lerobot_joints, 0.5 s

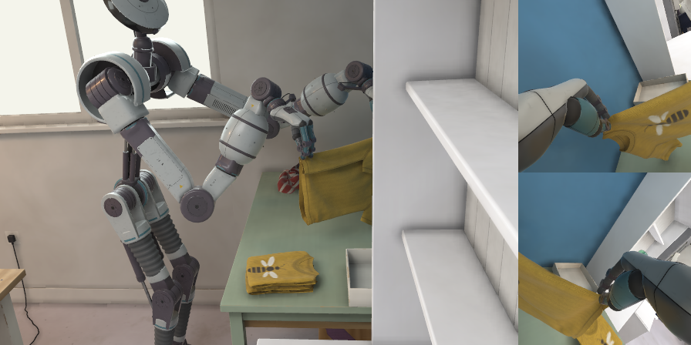R joints 42 3 -22 121 -36 -115 38, 661 -165 1137, 21 -19 -96, 71 -64 28, 0, tips 21 52 153, 32 66 154, 6 64 154. L joints 64 14 -17 74 50 -74 -25, 909 109 1135, 20 -19 -96, -71 64 -27, 0, tips 23 -53 153, 29 -73 154, 7 -61 154. Torso joints 549. Base. Camera 970 -1756 1685, -27 90 -35, 96 26 -7
{"right_j1.pos": 42.3, "right_j2.pos": 3.5, "right_j3.pos": -22.4, "right_j4.pos": 120.5, "right_j5.pos": -35.8, "right_j6.pos": -115.2, "right_j7.pos": 38.1, "right_grip.pos": 0, "right_thumb_x.pos": 21.2, "right_thumb_y.pos": 51.5, "right_thumb_z.pos": 153.2, "right_index_x.pos": 32.5, "right_index_y.pos": 66.4, "right_index_z.pos": 154.4, "right_middle_x.pos": 6.0, "right_middle_y.pos": 64.1, "right_middle_z.pos": 153.8, "left_j1.pos": 64.3, "left_j2.pos": 14.1, "left_j3.pos": -16.6, "left_j4.pos": 74.0, "left_j5.pos": 49.6, "left_j6.pos": -74.3, "left_j7.pos": -24.6, "left_grip.pos": 0, "left_thumb_x.pos": 23.4, "left_thumb_y.pos": -52.7, "left_thumb_z.pos": 153.4, "left_index_x.pos": 29.0, "left_index_y.pos": -72.5, "left_index_z.pos": 154.4, "left_middle_x.pos": 6.8, "left_middle_y.pos": -61.1, "left_middle_z.pos": 154.4, "t1.pos": 549.2, "forward.pos": 0.0, "left.pos": 0.0, "turn_left.pos": 0.0}

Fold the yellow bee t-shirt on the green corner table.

{"right_j1.pos": 37.2, "right_j2.pos": 2.0, "right_j3.pos": -26.3, "right_j4.pos": 122.9, "right_j5.pos": -39.8, "right_j6.pos": -115.3, "right_j7.pos": 40.6, "right_grip.pos": 0, "right_thumb_x.pos": 25.5, "right_thumb_y.pos": 82.5, "right_thumb_z.pos": 139.5, "right_index_x.pos": 29.0, "right_index_y.pos": 47.7, "right_index_z.pos": 146.0, "right_middle_x.pos": 6.6, "right_middle_y.pos": 55.8, "right_middle_z.pos": 149.7, "left_j1.pos": 58.0, "left_j2.pos": 17.3, "left_j3.pos": -15.0, "left_j4.pos": 80.0, "left_j5.pos": 51.2, "left_j6.pos": -74.3, "left_j7.pos": -25.2, "left_grip.pos": 0, "left_thumb_x.pos": 25.1, "left_thumb_y.pos": -82.0, "left_thumb_z.pos": 139.9, "left_index_x.pos": 28.9, "left_index_y.pos": -53.1, "left_index_z.pos": 146.4, "left_middle_x.pos": 6.8, "left_middle_y.pos": -52.5, "left_middle_z.pos": 149.0, "t1.pos": 549.4, "forward.pos": 0.0, "left.pos": 0.0, "turn_left.pos": 0.0}
